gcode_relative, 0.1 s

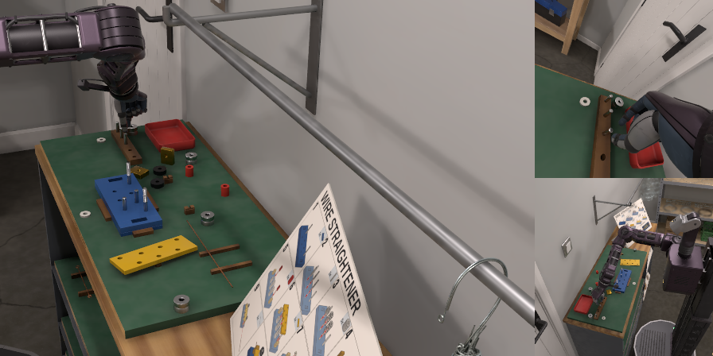R 486 85 81, 0 0 -100, 57 82 0, 8, tips 13 25 104, 13 53 106, 5 36 62, -8 33 55, -18 33 50. Base. Camera -47 -1505 841, 44 76 -47, 87 -48 3

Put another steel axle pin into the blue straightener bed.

G91 G1 X-1.3 Y0.5 Z-5.4 A0.0 B0.0 C0.0 S7.3
